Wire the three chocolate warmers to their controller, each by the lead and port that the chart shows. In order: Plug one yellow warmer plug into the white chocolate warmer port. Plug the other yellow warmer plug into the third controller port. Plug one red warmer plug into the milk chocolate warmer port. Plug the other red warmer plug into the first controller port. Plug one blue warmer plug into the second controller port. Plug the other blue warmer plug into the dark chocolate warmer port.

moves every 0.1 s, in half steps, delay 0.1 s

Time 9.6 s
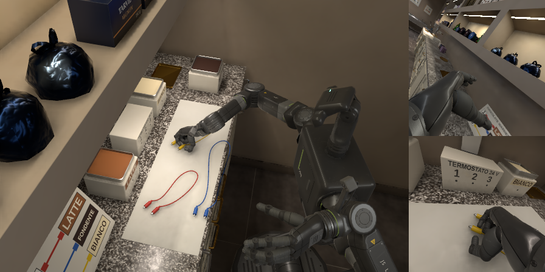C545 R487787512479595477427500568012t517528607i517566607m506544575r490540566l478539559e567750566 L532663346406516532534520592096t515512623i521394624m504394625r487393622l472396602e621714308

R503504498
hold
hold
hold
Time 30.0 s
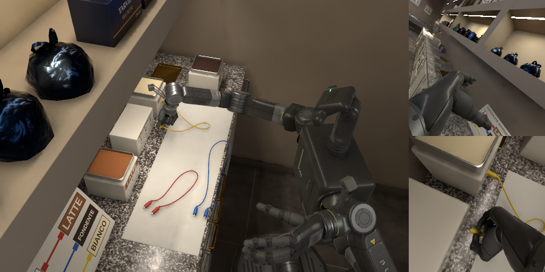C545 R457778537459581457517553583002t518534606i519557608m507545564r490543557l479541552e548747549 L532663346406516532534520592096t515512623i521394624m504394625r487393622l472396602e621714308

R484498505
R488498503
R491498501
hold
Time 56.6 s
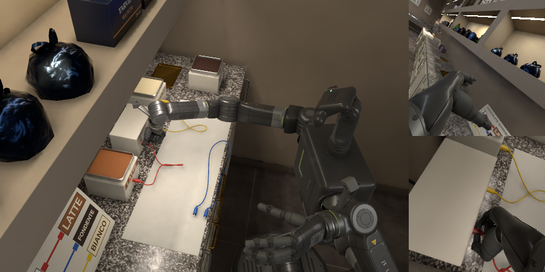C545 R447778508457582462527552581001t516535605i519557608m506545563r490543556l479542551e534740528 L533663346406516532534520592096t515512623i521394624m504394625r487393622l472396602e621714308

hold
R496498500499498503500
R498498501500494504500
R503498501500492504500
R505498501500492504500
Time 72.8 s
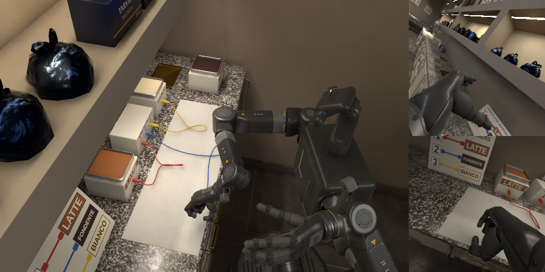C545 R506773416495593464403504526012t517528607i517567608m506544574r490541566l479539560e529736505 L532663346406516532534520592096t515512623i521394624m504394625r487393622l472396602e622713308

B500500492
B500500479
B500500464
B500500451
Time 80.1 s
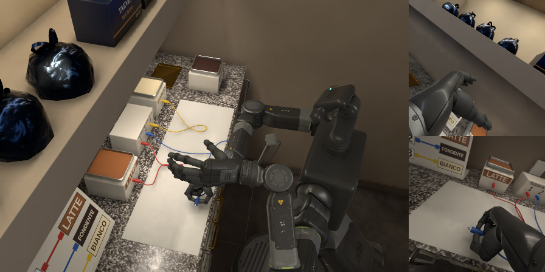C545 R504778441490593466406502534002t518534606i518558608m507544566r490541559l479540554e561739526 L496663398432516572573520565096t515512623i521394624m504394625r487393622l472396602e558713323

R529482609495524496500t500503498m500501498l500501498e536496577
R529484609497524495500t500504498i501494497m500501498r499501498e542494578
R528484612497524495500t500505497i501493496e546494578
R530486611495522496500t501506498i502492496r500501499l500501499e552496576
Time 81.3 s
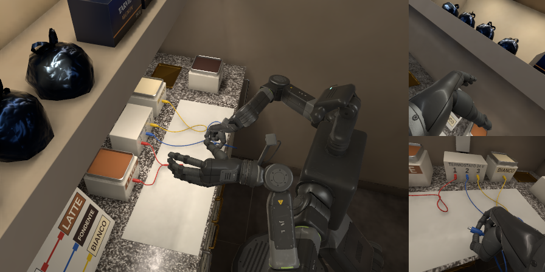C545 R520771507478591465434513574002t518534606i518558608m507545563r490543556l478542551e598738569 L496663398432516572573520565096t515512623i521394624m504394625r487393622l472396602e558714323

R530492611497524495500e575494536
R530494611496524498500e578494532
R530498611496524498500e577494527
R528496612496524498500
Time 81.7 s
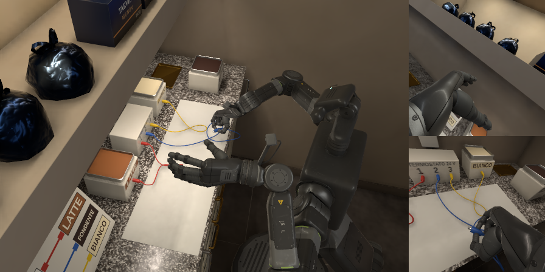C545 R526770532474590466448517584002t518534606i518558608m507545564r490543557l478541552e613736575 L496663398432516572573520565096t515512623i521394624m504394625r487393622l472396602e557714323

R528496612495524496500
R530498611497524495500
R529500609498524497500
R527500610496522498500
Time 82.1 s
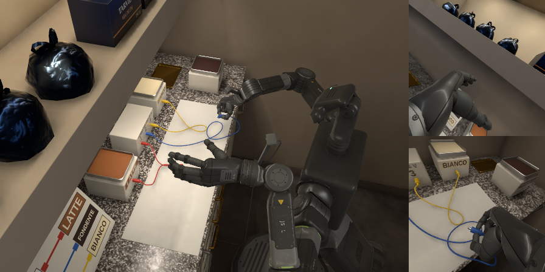C545 R532770554471590468464520591002t518534606i518558608m507545564r490543557l478541552e626736578 L496663398432516572573520565096t515512623i521394624m504394625r487393622l472396602e557714323

R527502610496522498500e549490505
R530502611496524498500
R529502609496524498500
R530504611495524496500
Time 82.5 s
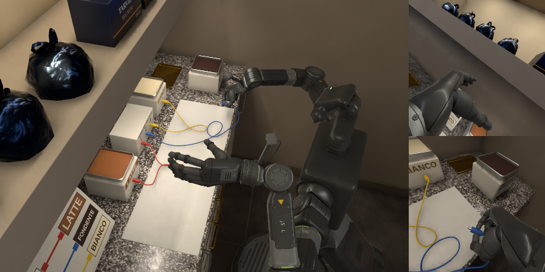C545 R537770576468590470479524595002t518534606i518558608m507545564r490543557l478541552e636734579 L496663398432516572573520565096t515512623i521394624m504394625r487393622l472396602e557714323

R528504612495524496500
R527504610498524497500
R529506609498524497500
R529508609498524497500e503494501
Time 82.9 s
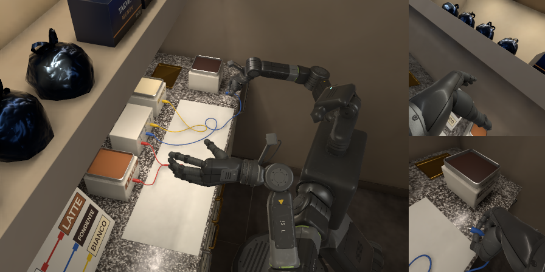C545 R542771596465590472493527596002t518534606i518558608m507545564r490543557l478541552e639735579 L496663399432516572573520565096t515512623i521394624m504394625r487393622l472396602e557714323

R528508607496524498500i501495498m500500501l501500500
R521510602496524498500t500503498i501494497m499500500
R513514593496524498500t500504498m500500499r500500499
R496522575497526495500t500505498i501493496l500501499
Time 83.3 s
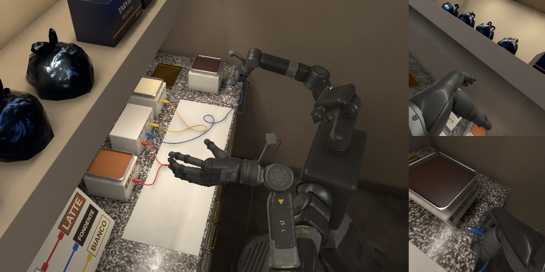C545 R547773617463589475509530595002t518534606i518558608m506545564r490543557l478541552e636734579 L497663399432516572573521565096t515512623i521394624m504394625r487393622l472396602e557714323

R476528553497526495500t501506498i502492496
R470524530498520497500t501507497i502492495
R482514512
Ri501492496
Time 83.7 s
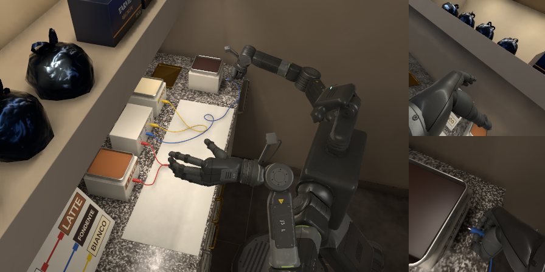C545 R543778627462590478524533591002t518534606i519557608m507545563r490543556l478542551e626736578 L496663399432516572573520565096t515512623i521394624m504394625r487393622l472396602e557714323

R502498499503502501500t500504498i500495498
Rt500503499i500496499
Rm500500501
R497500499i501495498r500500501l501499501
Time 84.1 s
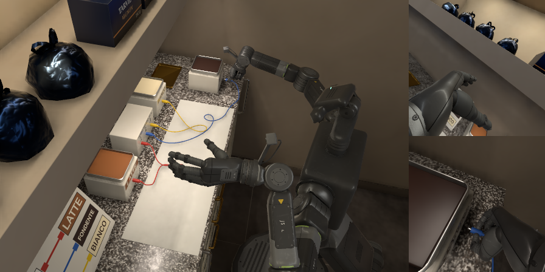C545 R543778627461590479525532592002t518534606i518558608m507545563r490543556l478542551e626736578 L497663399432516572573521565096t515512623i521394624m504394625r487393622l472396602e557713323

R490500500498498501500i501495497
R483500500498496501500
R481498501500496500500
R484498501
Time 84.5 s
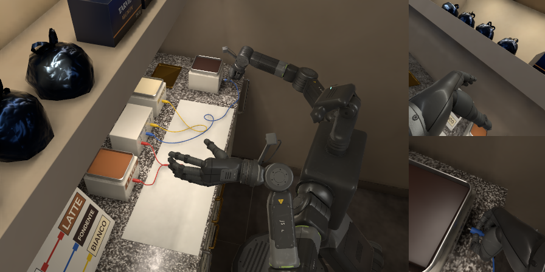C545 R540779627461590478523532592003t518534606i518558608m507545564r490543557l479541552e623736578 L496663399432516572573520565096t515512623i521394624m504394625r487393622l472396602e557714323

R486498500
R489498502
R493498500
R496498501t501504498
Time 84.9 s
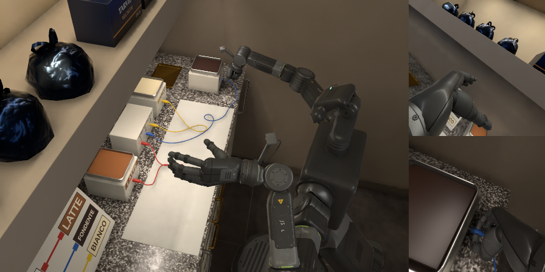C545 R539779628462590478523532592002t517534606i518558608m507545564r490543557l479541552e621736577 L496663399432516572573520565096t515512623i521394624m504394625r487393622l472396602e557714323

Rt501505498i501494497
Rt501506497i501493496r500500499l500501499
Rt501507497m500500499
R496498498t502511495i502489494
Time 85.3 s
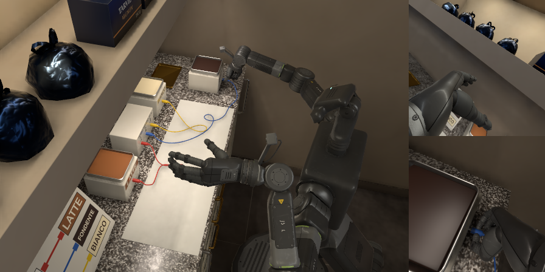C545 R539779628461590478523532592002t517534606i518558608m507545564r490542557l478542551e621736577 L497663399432516572573521565096t515512623i521394624m504394625r487393622l472396602e557714323

R493498497499504498500t503515492i503485491
R491498497499506498500
R487498499499506498500t503515492i503485491
R484498499499506498500
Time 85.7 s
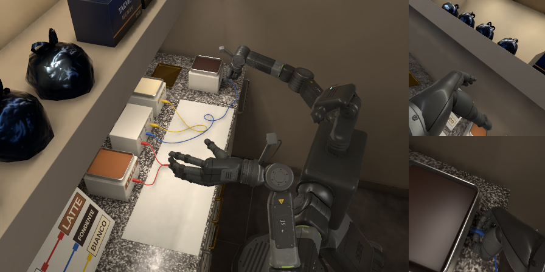C545 R538779628462590479526532591001t517535606i519557608m507545563r490542556l478542551e619736577 L497663399432516572573521565096t515512623i521394624m504394625r487393622l472396602e557714323

R482498498501508497500r499501500
R480498499
R478498500
R477498499
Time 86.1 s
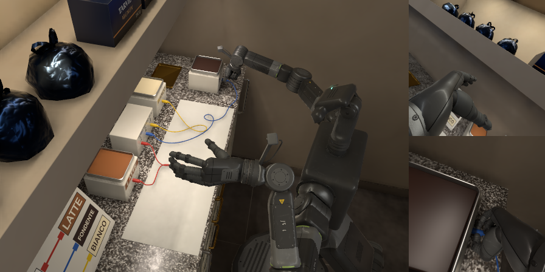C545 R537779628462591481531532590001t515535606i519557608m507545563r489543556l478542551e616735576 L497663399432516572573521565096t515512623i521394624m504394625r487393622l472396602e557714323

hold
hold
hold
R482498495499506498500
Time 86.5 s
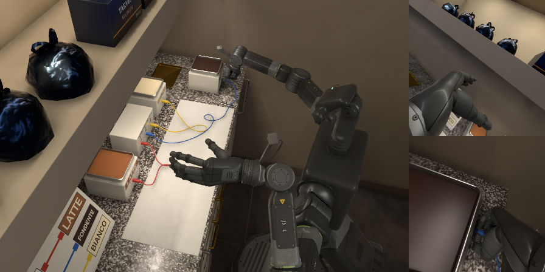C545 R537779628462591481531532590001t514535605i519557608m507545563r489543556l478542551e615735576 L497663399432516572573521565096t515512623i521394624m504394625r487393622l472396602e557713323

R481496494498512497500
R481496496499504498500t508515492
R484498499501488502500
R487498502502480506500
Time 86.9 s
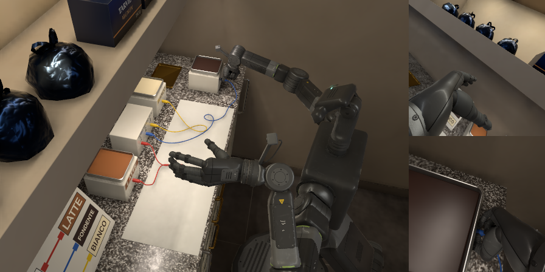C545 R536779628463591481531532589001t515535606i519557608m507545563r489543556l478542551e614735576 L497663398432516572573521565096t515512623i521394624m504394625r487393622l472396602e557713323

R487500502502480506500e509496503
R486502497499494503500
R485502496499508498500
hold
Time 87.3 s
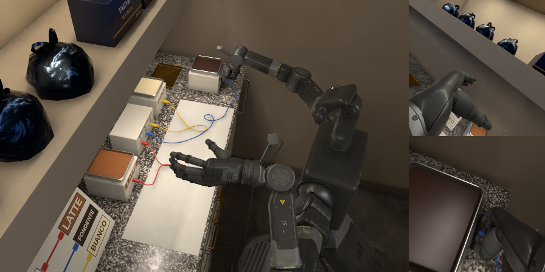C545 R536779628462590480530532590001t516535605i519557607m507545563r489543556l478542551e615735576 L497663398432516572573521565096t515512623i521394624m504394625r487393622l472396602e557713323

R484500499
hold
hold
R491500497501496502500
R496500498501492502500
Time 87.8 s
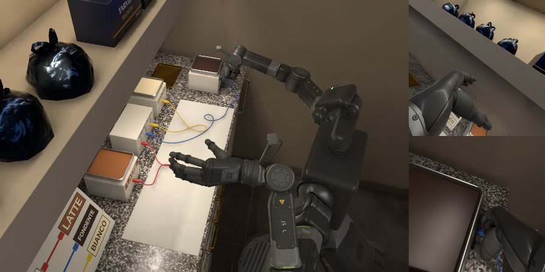C545 R536779628462590481530532590001t516535605i519557608m507545563r489543556l478542551e615735576 L497663398432516572573521565096t515512623i521394624m504394625r487393622l472396602e557713323

R501500497499490503500
R502498496499490503500
R502498496
R501498497500496500500
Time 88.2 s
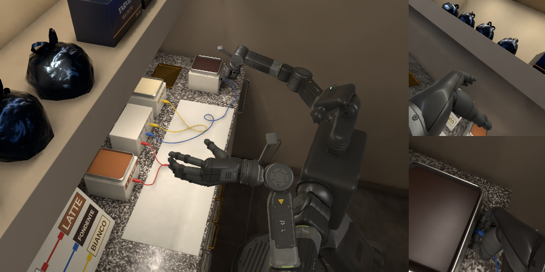C545 R536779628461590478524532592001t518535606i519557608m507545563r489543556l478542551e618735577 L496663399432516572573521565096t515512623i521394624m504394625r487393622l472396602e558714323

hold
hold
R501498497t504515493i502486492r500500499
R503500498t504515492
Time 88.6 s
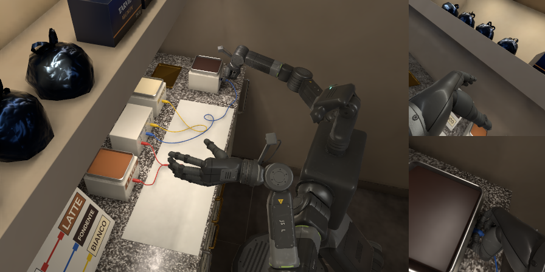C545 R537779628462590478523532592001t519535606i519557608m507545563r490543556l478542551e619735577 L496663399432516572573521565096t515512623i521394624m504394625r487393622l472396602e557714323

hold
Ri502485491
hold
hold
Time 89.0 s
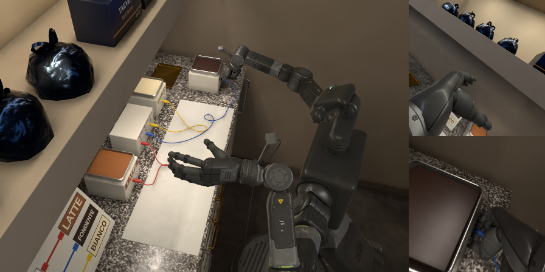C545 R537779628462590478523532592001t520535606i519557608m507545563r490543556l478542551e619735577 L496663399432516572573520565096t515512623i521394624m504394625r487393622l472396602e557714323

R502498499t501508496i501492496
R500498500t499500500i500499500
Rt500499500i500501500
R502496499t500498500i500501500
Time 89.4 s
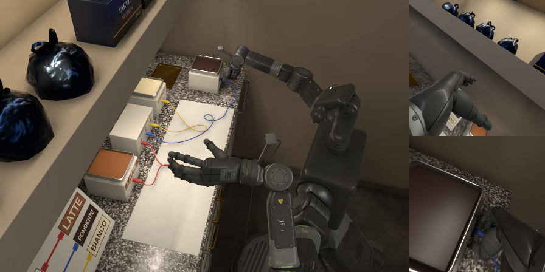C545 R537779628462590478523532592003t519534606i519558609m507545563r490543556l478542551e619735577 L496663399432516572573520565096t515512623i521394624m504394625r487393622l472396602e557714323

R508486502t501498499i500502499
R519472504t501497500i500502499
R540458502t500494501i499508499m500499504r500498504l500499503
R563450496501498502500t498496501i498506500m500498507r500499504
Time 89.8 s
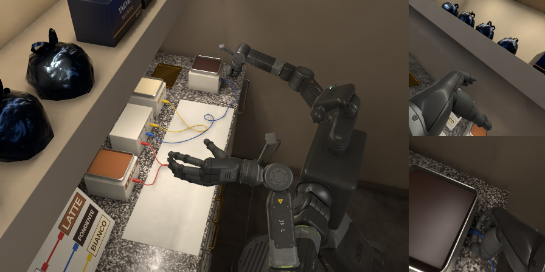C545 R542773628462590478523532592010t520529606i519564608m507544565r490542557l478541552e622734578 L496663399432516572573520565096t515512623i521394624m504394625r487393622l472396602e557714323

R580442489506484501500m500498508r500498507l501498506
R588438483509470499500m500500506r500500504l500499503
R592438478513460498500m500501505r500500504l500500503
R591438477513456498500r500500502l500500502
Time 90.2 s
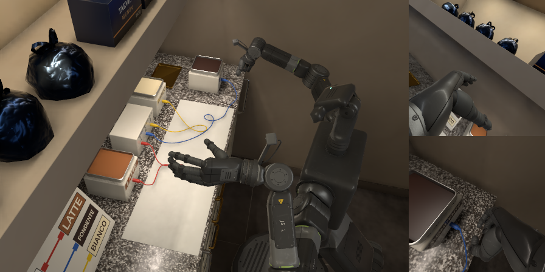C545 R560761625467592478504525597012t518528607i517566608m507543573r490541563l478540557e642731579 L497663399432516572573521565096t515512623i521394624m504394625r487393622l472396602e557714323

R591438477513452498500r500500502
R585440478513456498500r500500502
R556460486509470499500l501500501
Rr500499501
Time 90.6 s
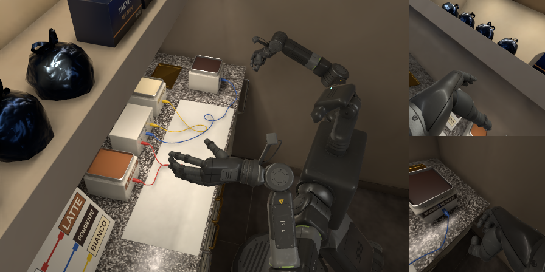C545 R575752621473594478480517596012t518528607i517566608m507544574r490541565l478540558e660729576 L497663398432516572573521565096t515512623i521394624m504394625r487393622l472396602e557714323

hold
Rr500499501l500499501
hold
hold
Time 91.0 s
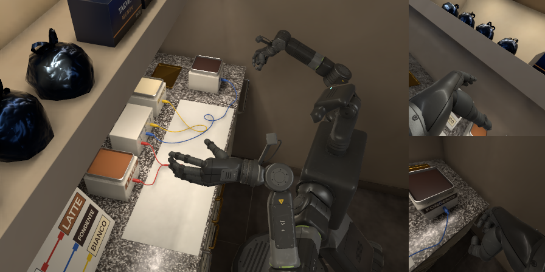C545 R574752621473594477480518596012t518528607i517566608m507544574r490540566l478539559e660729576 L497663399432516572573521565096t515512623i521394624m504394625r487393622l472396602e557714323

hold
R499498498
hold
hold
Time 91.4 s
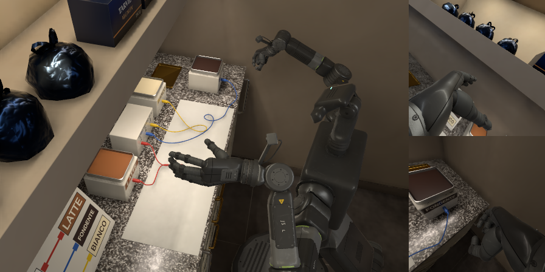C545 R574752621473594477480518596012t518528607i517566608m507544574r490540566l478539559e660729576 L497663399432516572573521565096t515512623i521394624m504394625r487393622l472396602e557714323

hold
hold
hold
hold
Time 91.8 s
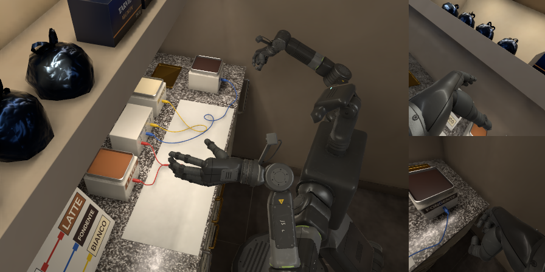C545 R574752621473594477480518596012t518528607i517566608m507544574r490540566l478539559e660729576 L497663399432516572573521565096t515512623i521394624m504394625r487393622l472396602e557714323

hold
hold
hold
hold
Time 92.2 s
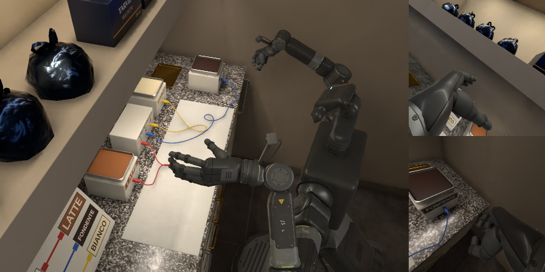C545 R574752621473594477480518596012t518528607i517566608m507544574r490540566l478539559e660729576 L497663399432516572573521565096t515512623i521394624m504394625r487393622l472396602e557714323

done
